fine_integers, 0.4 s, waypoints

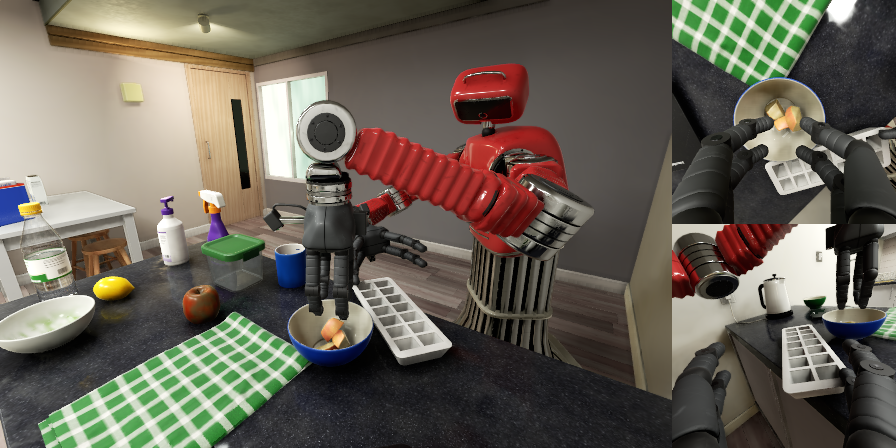R 446 434 62, -34 94 -10, 94 33 -13, 126, tips 18 -74 147, 18 74 147, -18 74 146, -18 -74 147. L 539 629 93, 0 0 -100, -3 -100 0, 28, tips 19 25 146, 18 -19 146, -18 -26 147, -18 22 146. Camera 487 1031 335, 10 -95 -30, -99 -10 -3
44620,43448,6211,-10885,-13531,-8162,12610,1842,-7392,14663,1842,7369,14671,-1842,7416,14633,-1842,-7368,14672,53893,62929,9253,-31397,538,-20,2798,1892,2466,14647,1842,-1932,14635,-1842,-2584,14650,-1842,2230,14614

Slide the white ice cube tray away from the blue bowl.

44650,43425,6053,-10953,-13494,-8084,12610,1842,-7381,14669,1842,7362,14675,-1842,7596,14569,-1842,-7362,14675,52564,61276,10253,-31115,-4250,-15,6557,1892,4213,14649,1842,-4196,14623,-1842,-4456,14652,-1842,4206,14624
